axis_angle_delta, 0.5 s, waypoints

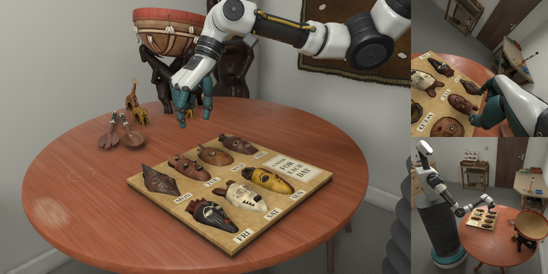R 504 -335 148, 2 1 -100, 79 62 2, 34, tips 15 13 124, 15 81 125, 6 44 74, -10 41 65, -22 39 58. Base. Camera 526 381 436, -6 -90 -42, -100 8 -4

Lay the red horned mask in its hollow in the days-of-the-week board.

position: -0.4 -0.2 0.9; rotation: 0.72 0.67 0.14 0.3; gripper: 3.4; thumb: 0.0 0.0 0.0; index: -0.1 0.0 -0.1; middle: 0.0 0.0 0.0; ring: 0.0 0.0 0.1; little: 0.0 0.0 0.1
base: 0.0 0.0 0.0
